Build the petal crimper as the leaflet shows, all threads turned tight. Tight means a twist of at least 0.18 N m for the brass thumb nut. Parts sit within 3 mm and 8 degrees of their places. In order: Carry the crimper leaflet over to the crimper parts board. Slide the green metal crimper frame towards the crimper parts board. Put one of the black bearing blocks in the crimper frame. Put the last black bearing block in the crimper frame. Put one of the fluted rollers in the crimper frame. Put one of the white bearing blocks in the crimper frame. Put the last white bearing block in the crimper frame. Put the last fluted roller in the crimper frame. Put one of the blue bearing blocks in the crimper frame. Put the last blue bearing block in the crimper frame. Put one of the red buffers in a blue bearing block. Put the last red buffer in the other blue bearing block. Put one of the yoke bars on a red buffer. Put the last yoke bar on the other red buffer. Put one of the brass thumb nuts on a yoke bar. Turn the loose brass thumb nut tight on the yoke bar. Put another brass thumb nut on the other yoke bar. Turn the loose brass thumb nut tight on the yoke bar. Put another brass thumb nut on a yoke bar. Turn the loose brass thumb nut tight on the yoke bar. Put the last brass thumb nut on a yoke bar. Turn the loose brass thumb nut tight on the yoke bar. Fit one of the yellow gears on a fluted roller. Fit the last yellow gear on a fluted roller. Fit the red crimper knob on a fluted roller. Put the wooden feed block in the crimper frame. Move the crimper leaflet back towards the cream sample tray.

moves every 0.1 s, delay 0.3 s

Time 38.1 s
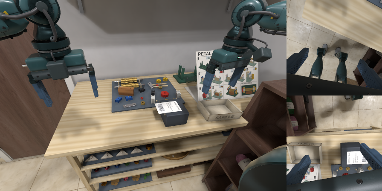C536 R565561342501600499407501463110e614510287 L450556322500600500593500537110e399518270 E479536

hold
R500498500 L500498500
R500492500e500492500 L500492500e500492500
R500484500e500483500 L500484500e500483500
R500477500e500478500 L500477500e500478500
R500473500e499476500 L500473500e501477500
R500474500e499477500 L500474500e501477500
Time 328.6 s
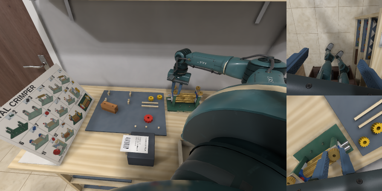C541 R546619391501600500415501552024e587550331 L383577234500600500531500595110e384535161 E458541

R499500500500557500500
R499500500500557500500
R499500500500557500500
R499500500500558500500
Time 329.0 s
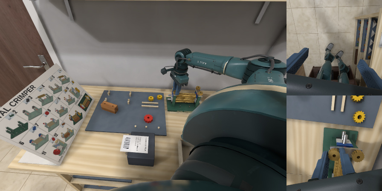C541 R546619391501600500482500598024e587550331 L383577234500600500531500595110e384535161 E458541

R499500500500557500500
R499500500500557500500
R499500500500557500500
R499500500500558500500
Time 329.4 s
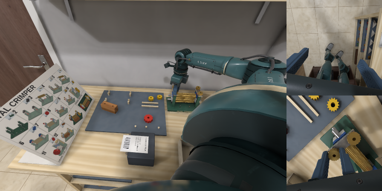C541 R546619391501600500562500578024e587550330 L383577234500600500531500595110e384535161 E458541

R499500500500557500500
R499500500500557500500
R499500500500557500500
R499500500500557500500e500498500
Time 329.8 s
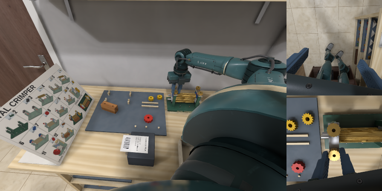C541 R546619391501600500600499505024e587550330 L383577234500600500531500595110e384535161 E458541

R499500500500557500500
R499500500500557500500
R499500500500557500500
R499500500500557500500
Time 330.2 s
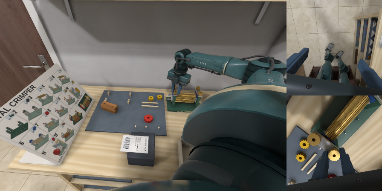C541 R546619391501600500570499429024e587550330 L383577234500600500531500595110e384535161 E458541

R500500500500557500500
R500500500500557500500
R499500500500554500500
R499500500500534500500
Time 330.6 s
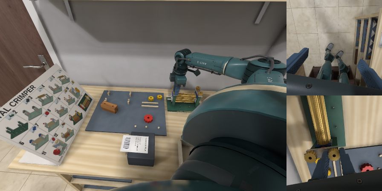C541 R546619391501600500493500400024e587551330 L383577234500600500531500595110e384535161 E458541

R499500500500512500500
R499500500500502500500
hold
hold
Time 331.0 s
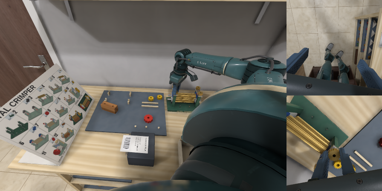C541 R546619391501600500437500422024e587551330 L383577234500600500531500595110e384535160 E458541

R499500500500490500510
R499500500500477500509
R500500500500461500500
R501500500500448500500
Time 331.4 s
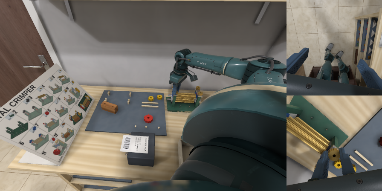C541 R546619391501600500437500422024e587551330 L383577234500600500531500595110e384535161 E458541

R501500500500442500500
R501500500500441500500
R500500500500440500500
R500500500500440500500
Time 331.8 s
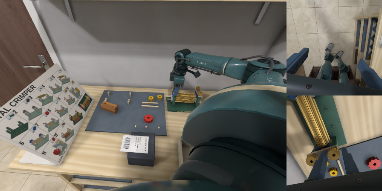C541 R546619391501600500495500400033e587551331 L383577234500600500531500595110e384535161 E458541

R500500500500440500500
R500500500500440500500
R500500500500441500500
R500500500500441501500
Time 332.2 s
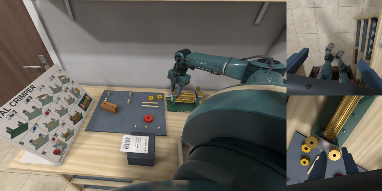C541 R546619391501600499567499425033e587551331 L383577234500600500531500595110e384535161 E458541

R500500500500440501500
R501500500500440500500
R500500500500440500500
R500500500500440500500
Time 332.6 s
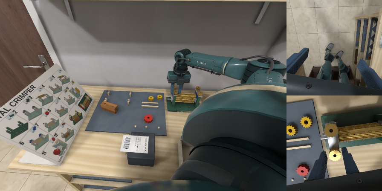C541 R546619391500600499599500515033e587551331 L383577234500600500531500595110e384535161 E458541

R500500500500441500500
R500500500500440500500
R500500500500440500500
R500500500500441501500
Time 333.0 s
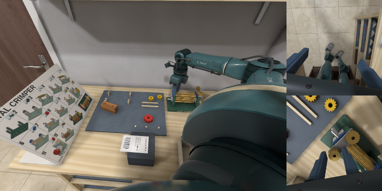C541 R546619391501600500550500586033e587551331 L383577234500600500531500595110e384535161 E458541

R500500500500441501500
R500500500500440500500
R500500500500440500500
R500500500500440500500
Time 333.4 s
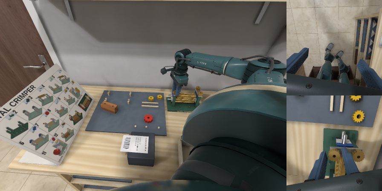C541 R546619391501600500475500597033e587551330 L383577234500600500531500595110e384535161 E458541

R500500500500440500500
R500500500500445500467
R500500500500465500500
R500500500500487500500
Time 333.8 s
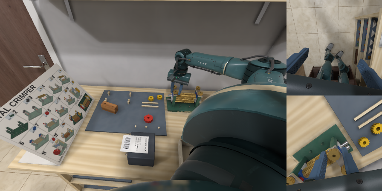C541 R546619391501600500405501532033e587551330 L383577234500600500531500595110e384535161 E458541

hold
R499500500500504500500
R499500500500524500500e499496502
R499500500500545500500
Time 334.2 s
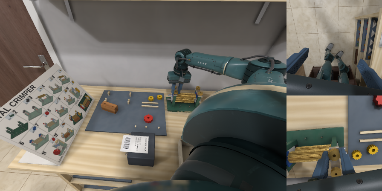C541 R546619391501600500401501490024e587550330 L383577234500600500531500595110e384535161 E458541

R499500500500555500500
R499500500500556500500
R499500500500556500500
R499500500500557500500
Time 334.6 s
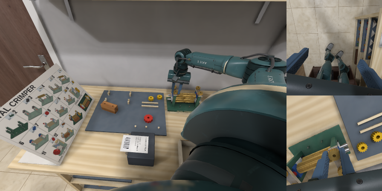C541 R546619391501600500406501534024e587549331 L383577234500600500531500595110e384535161 E458541

R499500500500557500500
R499500500500557500500
R499500500500557500500
R499500500500557500500
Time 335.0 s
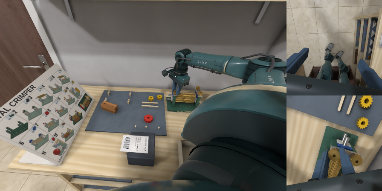C541 R546619391501600500462500593024e587549331 L383577234500600500531500595110e384535161 E458541

R499500500500557500500
R499500500500557500500
R499500500500557500500
R499500500500557500500
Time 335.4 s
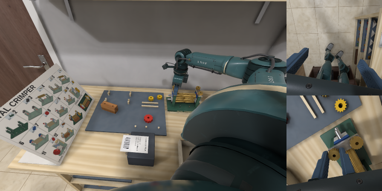C541 R546619391501600500544500590024e587550331 L383577234500600500531500595110e384535161 E458541

R499500500500557500500
R499500500500557500500
R499500500500556500500
R499500500500556500500
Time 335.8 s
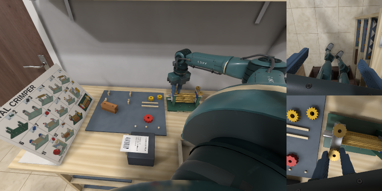C541 R546619391501600500596499526024e587550331 L383577234500600500531500595110e384535161 E458541

R499500500500557500500
R499500500500557500500
R499500500500557500500
R499500500500557500500
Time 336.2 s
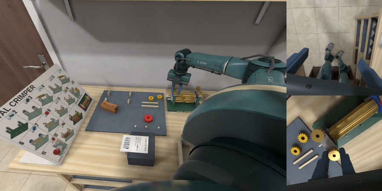C541 R546619391501600500584499446024e587550330 L383577234500600500531500595110e384535161 E458541

R499500500500557500500
R499500500500557500500
R499500500500556500500
R499500500500553500500
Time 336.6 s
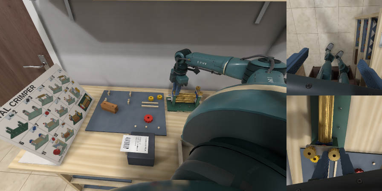C541 R546619391501600500525500403024e587550330 L383577234500600500531500595110e384535161 E458541

R499500500500534500500
hold
hold
R499500500500500500500
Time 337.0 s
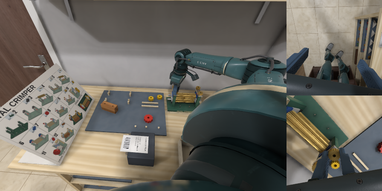C541 R546619391501600500441500419024e587551330 L383577234500600500531500595110e384535161 E458541

hold
R499500500500498500510
R499500500500490500509
R500500500500479500500
R501500500500462500500
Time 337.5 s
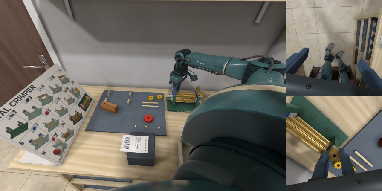C541 R546619391501600500437500422024e587551330 L383577234500600500531500595110e384535161 E458541

R501500500500448500500
R501500500500442500500
R500500500500440500500
R500500500500440500500
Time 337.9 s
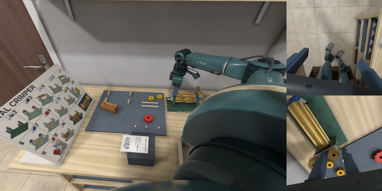C541 R546619391501600500475500403033e587551331 L383577234500600500531500595110e384535161 E458541

R500500500500440500500
R500500500500441500500
R500500500500440500500
R500500500500440500500
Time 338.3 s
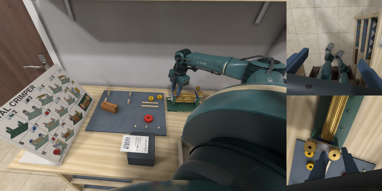C541 R546619391501600500559499419033e587551331 L383577234500600500531500595110e384535161 E458541

R500500500500440500500
R500500500500440500500
R500500500500440500500
R500500500500441501500
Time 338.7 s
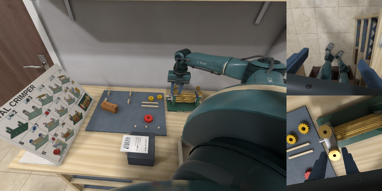C541 R546619391501600500600499495033e587551331 L383577234500600500531500595110e384535161 E458541

R500500500500441501500
R500501500500440500500
R500500500500440500500
R500500500500440500500
